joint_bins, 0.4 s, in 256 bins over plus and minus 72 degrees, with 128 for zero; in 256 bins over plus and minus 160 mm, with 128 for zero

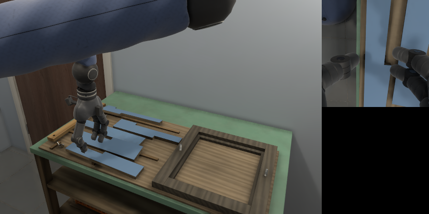R joints 107 35 -116 135 -66 -1 167, 517 -119 90, -2 5 -100, 94 33 0, 49, tips 0 -36 177, 15 35 178, -15 35 178. Torso joints 636. Base. Camera 133 -842 648, 63 62 -47, 71 -70 1

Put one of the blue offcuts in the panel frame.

125 127 125 126 130 124 128 82 128 128 128 128 128 128 128 128 128 129 128 128 128
